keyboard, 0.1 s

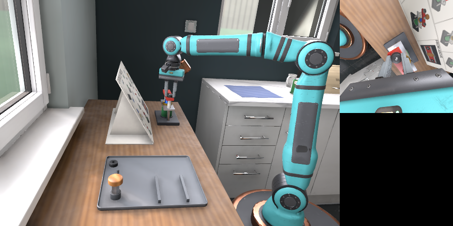R 26 320 1119, 0 100 0, -98 -1 18, 26. Camera 473, 3 35 94, 100 -8 0

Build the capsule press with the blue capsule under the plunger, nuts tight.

> z14
